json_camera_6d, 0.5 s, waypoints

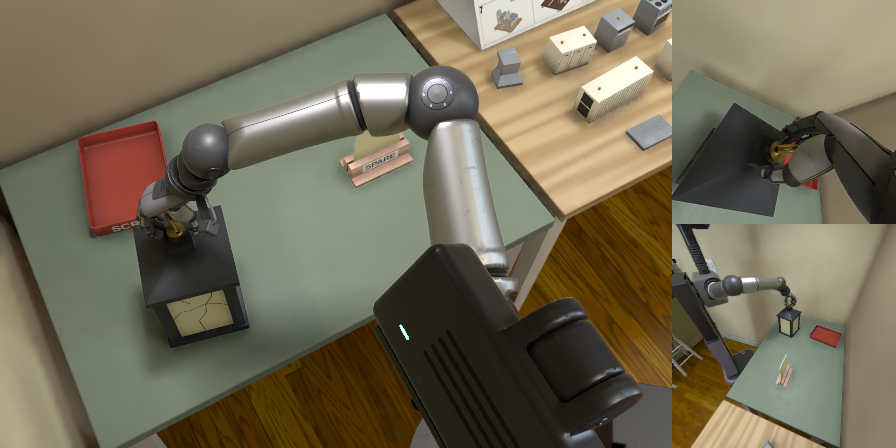R -237 9 1097, 11 51 85, -99 1 12, 41, tips 12 13 105, 18 66 106, 3 65 105, -11 66 102. Base. Camera 2002, -1 -51 -86
{"arm": {"position": [-0.237, 0.009, 1.097], "rotation": [-0.056, 0.861, -0.506, -0.992, 0.008, 0.124], "gripper": 0.041, "thumb": [0.012, 0.013, 0.105], "index": [0.018, 0.066, 0.106], "middle": [0.003, 0.065, 0.105], "ring": [-0.011, 0.066, 0.102]}, "base": [0.000, 0.000, 0.000]}

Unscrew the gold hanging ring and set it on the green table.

{"arm": {"position": [-0.239, 0.007, 1.097], "rotation": [-0.942, 0.295, -0.158, -0.331, -0.759, 0.560], "gripper": 0.041, "thumb": [0.012, 0.012, 0.104], "index": [0.018, 0.066, 0.106], "middle": [0.003, 0.066, 0.105], "ring": [-0.010, 0.066, 0.102]}, "base": [0.000, 0.000, -0.001]}
